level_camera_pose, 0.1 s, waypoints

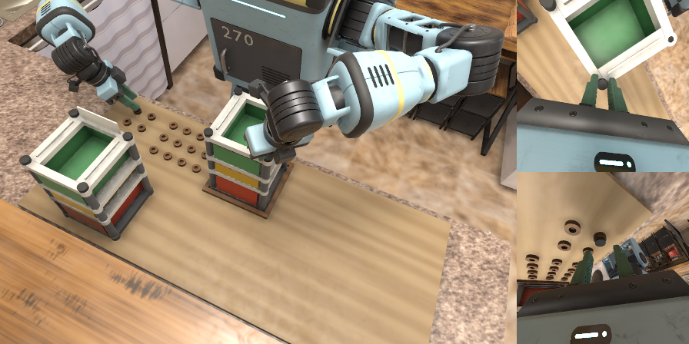R -322 785 760, 45 88 17, -34 0 94, 36. L 48 594 444, -12 94 32, 94 0 34, 18. Base. Camera 845, 4 83 56, 100 -5 0
R419696440545588517466500594036 L512648361488594532594500534018 B500500500

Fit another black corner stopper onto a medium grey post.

R419701440 L512648361489594533594499534000
